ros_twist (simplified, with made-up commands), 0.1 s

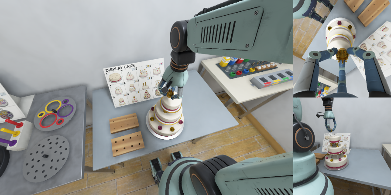R 302 8 348, 0 1 -100, 98 21 0, 28, tips 0 -21 146, 19 11 146, -19 11 146. Base. Camera 43 191 746, 55 -15 -82, -27 -96 0

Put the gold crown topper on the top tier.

twist: {linear: {x: 0.007, y: -0.052, z: -0.052}, angular: {x: 0.00, y: 0.00, z: 0.00}}
gripper: {position: 0.013}
thumb: {thumb_x: 0.000, thumb_y: 0.000, thumb_z: 0.000}
index: {index_x: 0.000, index_y: 0.000, index_z: 0.000}
middle: {middle_x: 0.000, middle_y: 0.000, middle_z: 0.000}
cmd_vel: {linear: {x: 0.000, y: 0.000}, angular: {z: 0.00}}
